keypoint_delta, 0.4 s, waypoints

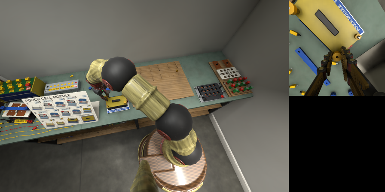R -318 844 410, 0 100 0, -47 0 -88, 21. Camera 942, 0 89 45, 100 0 0

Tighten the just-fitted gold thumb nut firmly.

R499500500515500466485500531
